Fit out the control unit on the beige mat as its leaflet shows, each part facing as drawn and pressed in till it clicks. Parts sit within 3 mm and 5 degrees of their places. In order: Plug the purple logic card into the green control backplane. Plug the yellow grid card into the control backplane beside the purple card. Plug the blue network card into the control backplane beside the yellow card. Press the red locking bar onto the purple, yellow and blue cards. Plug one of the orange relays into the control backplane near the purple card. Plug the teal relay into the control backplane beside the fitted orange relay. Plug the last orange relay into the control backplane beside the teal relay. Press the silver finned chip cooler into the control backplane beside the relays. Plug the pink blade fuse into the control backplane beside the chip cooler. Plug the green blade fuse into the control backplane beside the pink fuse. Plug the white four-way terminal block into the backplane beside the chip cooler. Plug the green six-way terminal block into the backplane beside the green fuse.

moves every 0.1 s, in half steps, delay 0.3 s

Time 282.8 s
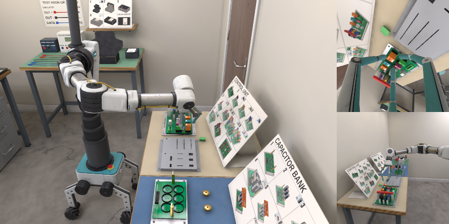C531 R524682521510589544401508507045t500471699i525514699m475515699e431613462

R521506475518562535500
R521508478519562536500
R521506478517562537500
R519508479517560537500
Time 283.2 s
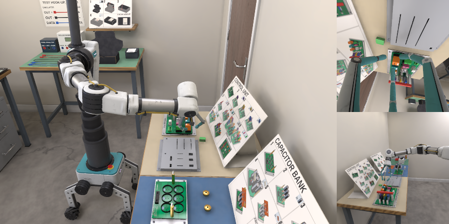C531 R528684516511586550413484547045t500471699i525514699m475515699e432615463

R521508481519558539500
R519508482519558539500
R519508482518558542500
R516508485518558542500
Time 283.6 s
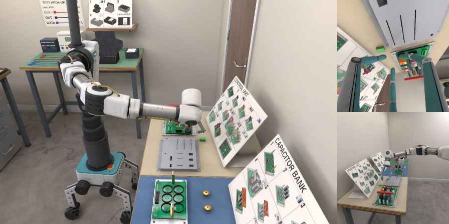C531 R532685513511582556442460571045t500471699i525514699m475515699e435617465

R516510485517556543500e519512518
R514510486517556543500e521512516
R516510487518556545500e524514520
R514510491519556546500
